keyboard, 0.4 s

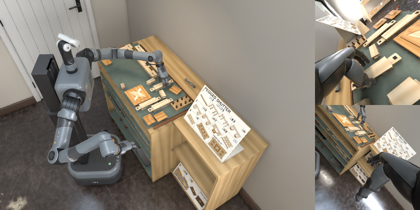R -188 1289 734, 1 100 -1, 67 0 74, 96, tips 17 -13 122, 29 106 123, 6 107 125, -18 107 121. L 34 1408 1430, 0 100 0, -53 0 85, 53, tips 17 -12 124, 27 -81 125, 6 -82 125, -13 -41 67. Base. Camera 2294, 0 76 65, 100 0 0

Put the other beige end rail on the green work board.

L> f21 w1
